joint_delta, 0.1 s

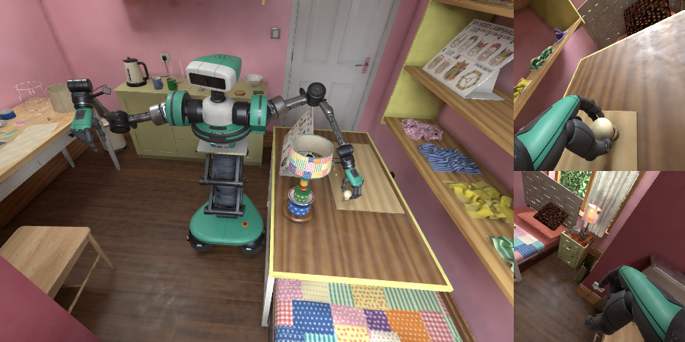R joints 39 72 21 108 88 -104 16, 416 -411 1149, 0 17 -99, 100 10 1, 39, tips 15 10 125, 15 83 126, 6 44 74, -10 40 66, -21 39 59. L joints 60 121 -86 101 88 -23 25, 295 676 845, -1 0 -100, -82 -58 1, 38, tips 15 -20 124, 24 -73 125, 6 -74 125, -10 -40 64, -21 -39 59. Torso joints 214. Base. Camera 1189 237 1705, -77 -2 -64, -6 100 3

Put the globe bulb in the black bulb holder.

R500500500500500500500501t500500500i500501500m500500500r500500500l501500500 L501503504502504496496484t501490499i500505499m500505499r500500497l501500498 B500500500
